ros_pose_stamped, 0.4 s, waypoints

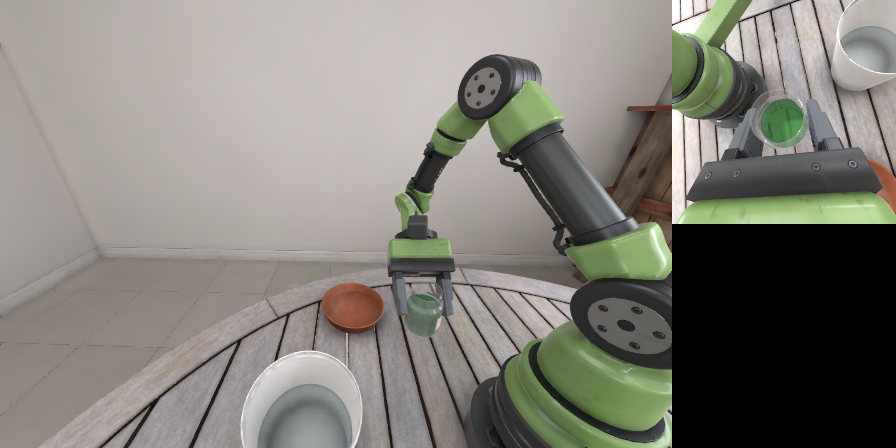R 181 28 910, -53 52 -67, 74 67 -6, 53. Camera 67 317 1180, 66 -62 -42, -68 -73 0
pose: {position: {x: 0.1814, y: 0.0282, z: 0.9100}, orientation: {x: -0.380, y: -0.831, z: -0.141, w: 0.382}}
gripper: {position: 0.0530}

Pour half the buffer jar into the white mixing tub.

pose: {position: {x: 0.2174, y: 0.1283, z: 0.9217}, orientation: {x: -0.423, y: -0.858, z: -0.049, w: 0.286}}
gripper: {position: 0.0436}
